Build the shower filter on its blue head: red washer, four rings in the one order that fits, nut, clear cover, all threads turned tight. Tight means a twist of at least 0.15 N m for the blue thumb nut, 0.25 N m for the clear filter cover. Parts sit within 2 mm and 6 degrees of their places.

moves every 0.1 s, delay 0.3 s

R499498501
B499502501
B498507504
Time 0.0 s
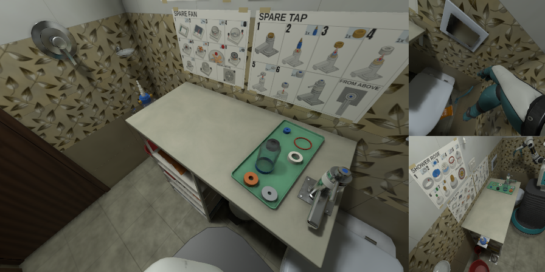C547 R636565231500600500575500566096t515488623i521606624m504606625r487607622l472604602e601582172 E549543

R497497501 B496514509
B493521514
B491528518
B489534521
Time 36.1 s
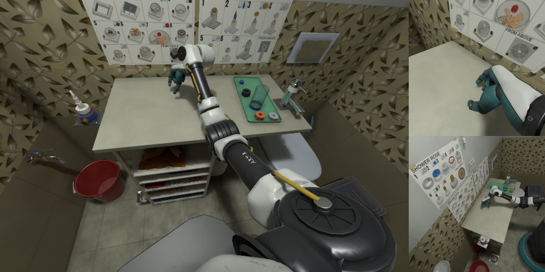C551 R473606409463591480453500588031t515515624i515578625m506544574r490540566l479539560e521592325 E466545

R558496511499506502500
R559496510499506502500
R559495509500506502500
R558495506500505502500
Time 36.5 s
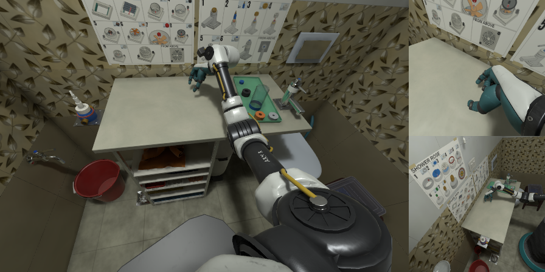C551 R500606416458589482462500592031t515515624i515578625m506544574r490540566l479539560e543591327 E466545

R558494505499505502500
R559493504499505502500
R559493502500505502500
R559492500500503501500
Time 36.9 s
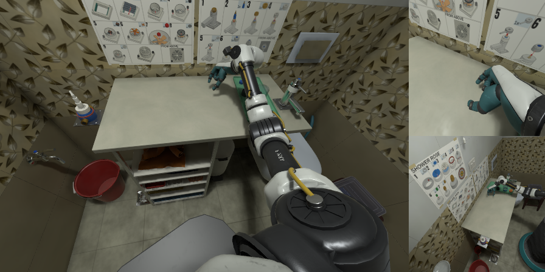C551 R520605419455588485468500595031t515515624i515578625m506544574r490540566l479539560e556588327 E466545

R559492499
R557491498
R555491497
R546492495
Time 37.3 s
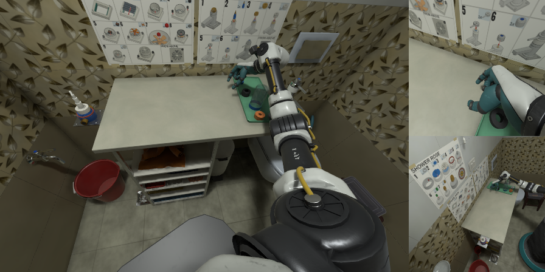C551 R547602421452587487473500596031t515515624i515578625m506544574r490540566l479539560e571579326 E466545

R532494494
R518496494
hold
R501497496
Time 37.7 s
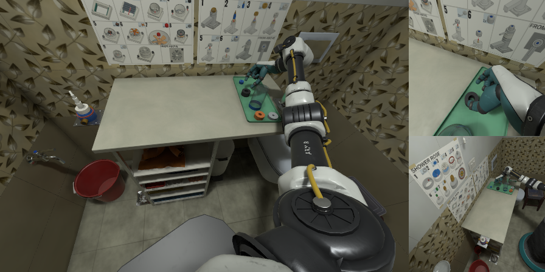C551 R566600420452586486473500596031t515515624i515578625m506544574r490540566l479539560e574570327 E466545

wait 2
R499498497
R498499497
R496504496500499500500
R493511495500498500500
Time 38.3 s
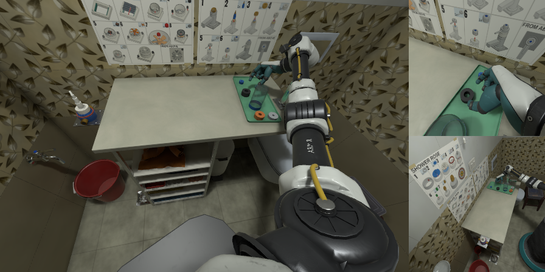C551 R569600420452587486473500596031t515515624i515578625m506544574r490540566l479539560e574569327 E466545

R490518495500497500500
R489520495501497500500
R490518495501498500500
R492513494t500505500i500495500
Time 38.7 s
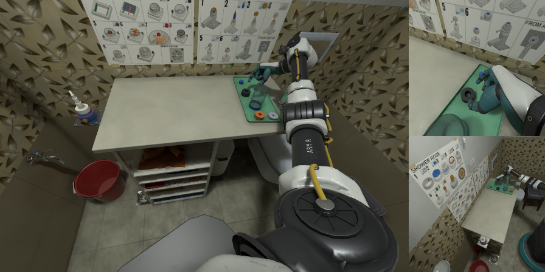C551 R567602420452587486472500596031t515515624i515578625m506544574r490540566l479539560e574570327 E466545

R495506495
R498502496500500500500t500505500i500495500
Rt500504500i500495500
Rt500502500i500496500
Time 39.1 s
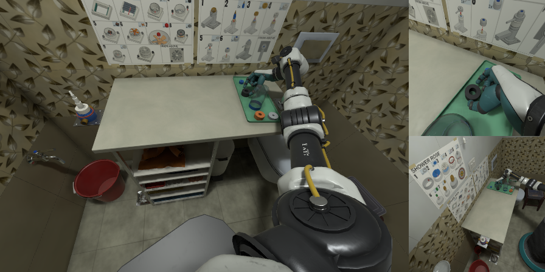C551 R564610419453587485469500595030t515516624i515578625m506544574r490540566l479539560e575574326 E466545

Rt500507499i501491499m500500498r500500498l500500498
Rt501513497i502487497m500500497r500500497l500500497
Rt501514497i502486497m500500497
Rt501516497i502485497m500500497r500500497l501500497
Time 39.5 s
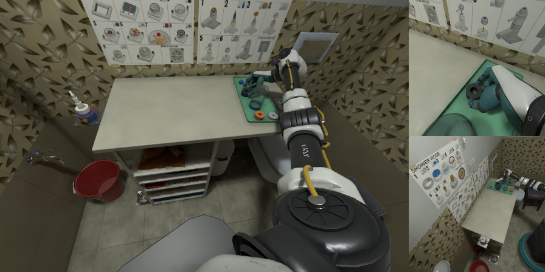C551 R563611419453587485469500595025t515519624i515574626m506543574r490540566l479539560e575575326 E466545

Rm500500497r500500497
R498497496m500500497l501501498
Rt501515497m500500497r500500497l500500498
hold
Rm500500497r500501497l500500498
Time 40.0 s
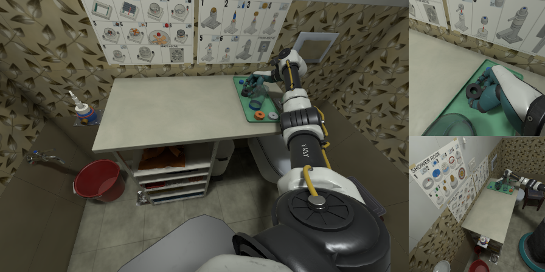C551 R563611419453587484469500595023t515521624i516573626m506544569r490540562l479539555e575575325 E466545

hold
Rm500500497r500501498l500501498
R498492497
R496483499m500501498r499501498l500501499
R487476500500501500500
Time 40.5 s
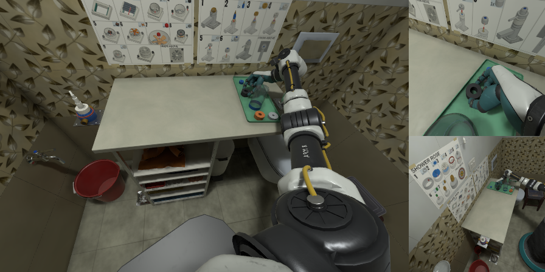C551 R563611418453587484469500595023t515521624i516573626m506544565r490541558l479540553e575575325 E466545

R472473501500503500500
R459475500500504500500m500501500r500502499l500501499
R449477499500506500500
R445481496500507500500
